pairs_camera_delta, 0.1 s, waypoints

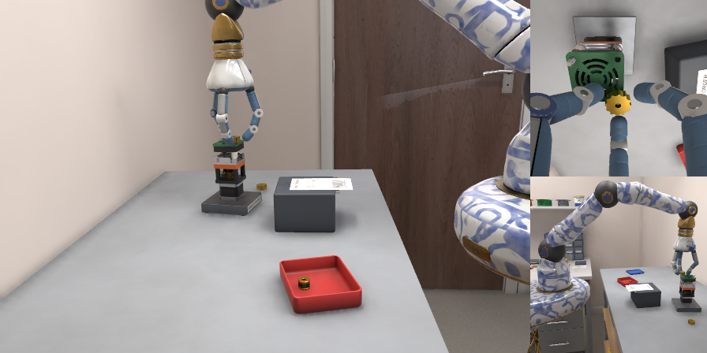R -63 -84 933, 5 97 25, 67 15 -73, 33, tips 0 -24 147, 21 13 147, -21 12 147. Base. Camera 322, -4 -96 -26

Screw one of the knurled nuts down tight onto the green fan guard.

position x=+0 y=+0 z=+0 rotation rx=+0.0 ry=+1.1 rz=+0.3 grip=-7 thumb thumb_x=+0 thumb_y=+4 thumb_z=+0 index index_x=-3 index_y=-2 index_z=+0 middle middle_x=+3 middle_y=-2 middle_z=+0 | base forward=+0 left=+0 turn_left=+0.0
